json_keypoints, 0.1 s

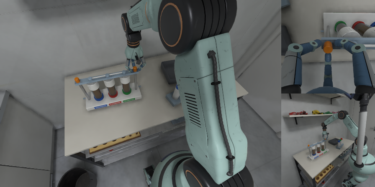R 551 44 243, -1 0 -100, 55 84 -1, 34, tips 0 -26 146, 22 12 147, -22 12 147. Base. Head -19 55. Camera 38 186 747, 54 -19 -82, -33 -95 0
{"arm": {"points": [551.8, 44.5, 363.0, 536.2, 21.5, 243.2, 566.0, 66.8, 242.9], "thumb": [0.0, -25.7, 146.3], "index": [21.6, 12.3, 146.9], "middle": [-21.6, 12.3, 146.9]}, "base": [0.0, 0.0, 0.000], "head": [-0.333, 0.961]}

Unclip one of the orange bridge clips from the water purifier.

{"arm": {"points": [551.6, 44.5, 363.6, 537.9, 24.0, 243.8, 564.4, 64.3, 243.5], "thumb": [0.0, -21.6, 147.3], "index": [16.6, 9.3, 146.9], "middle": [-16.6, 9.3, 146.9]}, "base": [0.0, -0.1, 0.000]}
